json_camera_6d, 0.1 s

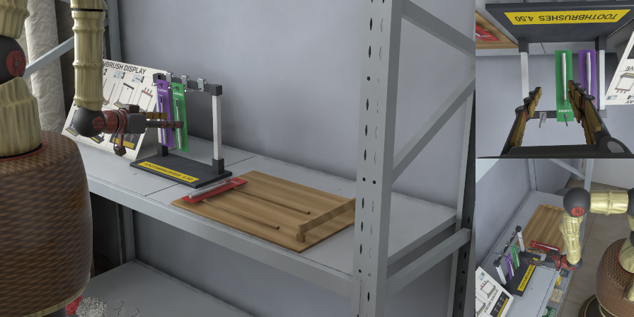R -196 -104 1979, 67 -3 74, -73 -19 65, 60. Base. Camera 707, -2 -95 -32
{"arm": {"position": [-0.196, -0.104, 1.979], "rotation": [-0.123, 0.981, 0.152, -0.735, -0.193, 0.650], "gripper": 0.060}, "base": [0.000, 0.000, 0.000]}

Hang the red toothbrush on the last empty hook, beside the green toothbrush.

{"arm": {"position": [-0.178, -0.092, 1.966], "rotation": [-0.245, 0.970, 0.013, -0.733, -0.194, 0.652], "gripper": 0.060}, "base": [0.000, 0.000, 0.000]}
